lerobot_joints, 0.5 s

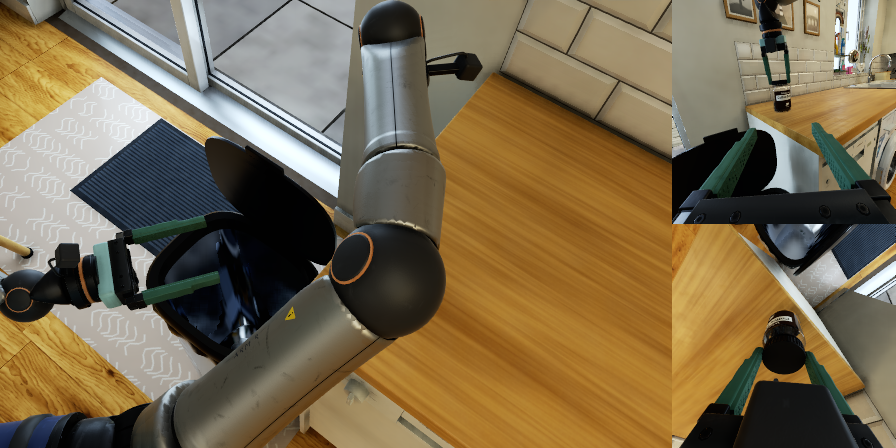R joints -16 135 1 75 -58 84 84, 403 -559 1063, -1 -25 -97, 100 -4 0, 60. L joints 87 3 -108 106 -40 -29 -54, 337 -264 993, 18 -98 0, -98 -18 1, 80. Torso joints 272. Camera -47 -358 1671, 51 -12 -85, -14 -99 5
{"right_j1.pos": -16.0, "right_j2.pos": 134.7, "right_j3.pos": 1.1, "right_j4.pos": 75.5, "right_j5.pos": -58.3, "right_j6.pos": 83.6, "right_j7.pos": 84.2, "right_grip.pos": 75, "left_j1.pos": 86.7, "left_j2.pos": 3.1, "left_j3.pos": -107.8, "left_j4.pos": 105.6, "left_j5.pos": -39.9, "left_j6.pos": -29.0, "left_j7.pos": -54.3, "left_grip.pos": 100, "t1.pos": 272.4}

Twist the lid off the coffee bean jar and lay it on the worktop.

{"right_j1.pos": -11.2, "right_j2.pos": 134.6, "right_j3.pos": 11.8, "right_j4.pos": 94.8, "right_j5.pos": -59.5, "right_j6.pos": 91.0, "right_j7.pos": 117.2, "right_grip.pos": 63, "left_j1.pos": 86.8, "left_j2.pos": 3.2, "left_j3.pos": -107.8, "left_j4.pos": 105.7, "left_j5.pos": -39.8, "left_j6.pos": -29.1, "left_j7.pos": -54.4, "left_grip.pos": 100, "t1.pos": 272.2}
